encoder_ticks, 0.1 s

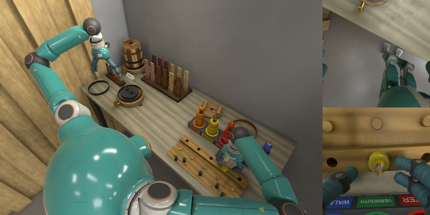R joints 78 76 -71 111 88 -79 -37, 438 -280 890, 0 0 -100, 0 100 0, 47, tips 0 -33 145, 12 32 146, -12 31 147. L joints 123 111 -79 116 -60 110 -29, 306 399 1173, 0 0 -100, 42 -91 0, 126, tips 0 75 145, 12 -74 147, -12 -74 147. Torso joints 468. Base. Camera -46 -370 1726, 47 51 -72, 70 -72 -5
2934,2907,1240,3309,3048,1147,1631,47,0,-33,145,12,32,146,-12,31,147,3450,3308,1145,3366,1363,3299,1717,126,0,75,145,12,-74,147,-12,-74,147,468,0,0,2048

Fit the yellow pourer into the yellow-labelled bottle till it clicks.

2931,2906,1239,3308,3045,1149,1631,46,0,-31,145,12,30,146,-12,30,147,3450,3308,1145,3366,1363,3299,1717,126,0,75,145,12,-74,147,-12,-74,147,468,0,0,2048
